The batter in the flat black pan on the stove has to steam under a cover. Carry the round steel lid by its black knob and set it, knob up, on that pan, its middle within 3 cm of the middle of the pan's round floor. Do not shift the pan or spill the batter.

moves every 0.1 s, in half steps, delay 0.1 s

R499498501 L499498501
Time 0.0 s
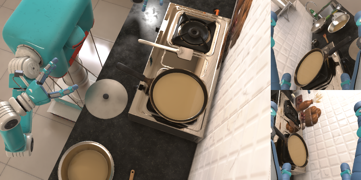C567 R445691344573507567565466432126t500427623i572500623m500572623r428500623e390757300 L515704444470507405404496529126t500573623i573500623m500427623r427500623e510768514

R499494501 L499494501
R497484500e510490502 L497484500e498484513
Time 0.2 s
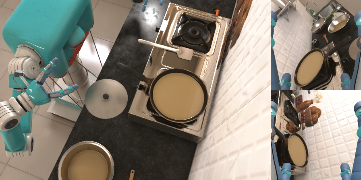C567 R445691344573507567566466432126t500427623i572500623m500572623r428500623e390756299 L515704444470507405405496529126t500573623i573500623m500427623r427500623e510768514

R497472500e517480503 L497472500e497468520
R497464503e514470503 L497462503e497460520
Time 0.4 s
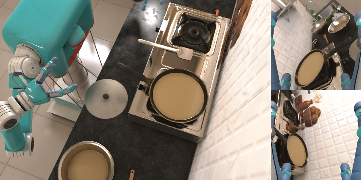C567 R444688344574507567565466432126t500427623i572500623m500572623r428500623e391754300 L515701444470507405405496529126t500573623i573500623m500427623r427500623e510764516

R497454503e513460502 L499454501e500452517
R497446500e513452499 L497446500e503444514
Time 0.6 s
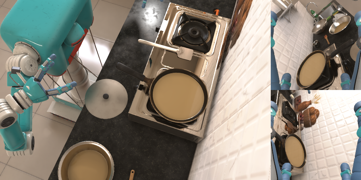C567 R444683344573507567565466432126t500427623i572500623m500572623r428500623e393749300 L515696444470506405405496529126t500573623i573500623m500427623r427500623e510759518

R499452499e508458500 L499452501e500452511
R500460500e506464503 L499460501e497460508
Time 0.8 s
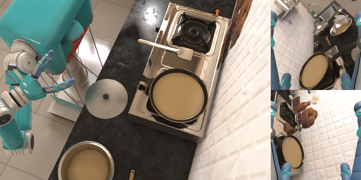C567 R444678344574507567565466432126t500427623i572500623m500572623r428500623e394744300 L515691444470507405404496529126t500573623i573500623m500427623r427500623e510753520

R499460501e506464503 L500460500e496460507
R499458501e506462503 L497458500e497456506
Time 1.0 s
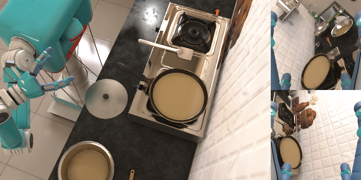C567 R444673344574507567565466432126t500427623i572500623m500572623r428500623e394740300 L515687444470506405404496529126t500573623i573500623m500427623r427500623e510748520

R499456501e504462501 L497456500e498456507
R499458501e504462501 L499458501e498458507
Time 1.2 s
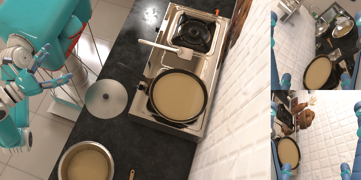C567 R444669344573507567565466432126t500427623i572500623m500572623r428500623e395736300 L515682444470507405405496529126t500573623i573500623m500427623r427500623e510743521

R497460500e504464501 L499460501e497460506
R497458500e504462501 L500458500e497458506
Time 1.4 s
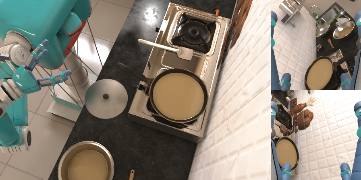C567 R444665344573508567566466432126t500427623i572500623m500572623r428500623e395731300 L515678444470507405405496529126t500573623i573500623m500427623r427500623e509739522

R500456500e504462501 L500456500e498456507
R500458500e504462501 L499458501e498458507
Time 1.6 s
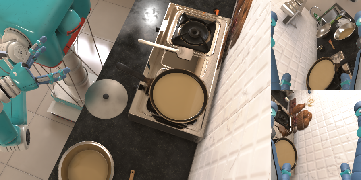C567 R444660344574507567565466432126t500427623i572500623m500572623r428500623e396727300 L515673444470506405404496529126t500573623i573500623m500427623r427500623e509734522

R499458501e504464501 L499460501e497460506
R499456501e504460501 L499456501e497456506
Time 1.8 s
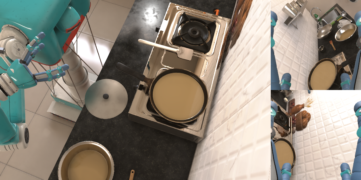C567 R445656344574507567565466432126t500427623i572500623m500572623r428500623e396723300 L515669444470507405404496529126t500573623i573500623m500427623r427500623e509729523

R499456501e504460501 L497454500e498454507
R497458500e506462503 L497458500e497458508
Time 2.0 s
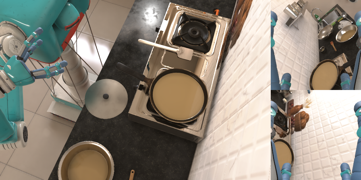C567 R445651344574507567565466432126t500427623i572500623m500572623r428500623e397718301 L515664444470507405404496529126t500573623i573500623m500427623r427500623e509724524

R497466500e506470506 L499466501e494462508
R499476501e506480506 L499476501e494472508
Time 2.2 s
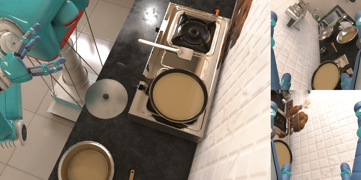C567 R444647344574507567565466432126t500427623i572500623m500572623r428500623e398714301 L515661444470507405404496529126t500573623i573500623m500427623r427500623e508720525

R499488501 L499486501e498486507
Le500496506
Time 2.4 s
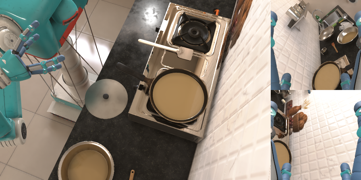C567 R444646344573507567565466432126t500427623i572500623m500572623r428500623e398713302 L515660444470507405404496529126t500573623i573500623m500427623r427500623e508718526

L499496499
hold
